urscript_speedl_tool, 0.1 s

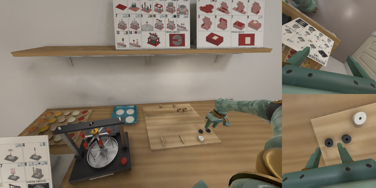R 512 584 446, 0 100 0, -99 0 -12, 50. L -722 192 45, 0 100 0, -91 0 -43, 110. Base. Head -25 34. Camera 1544, 0 55 83, 100 0 0

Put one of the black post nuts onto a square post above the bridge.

speedl(in_tool([0.012, 0.003, 0.093, 0.00, 0.00, 0.00]), a=5) # right
rq_move(140) # right
speedl(in_tool([0.000, 0.000, 0.000, 0.00, 0.00, 0.00]), a=5) # left
rq_move(0) # left
set_base([0.000, 0.000, 0.00])
set_head([0.00, 0.00])
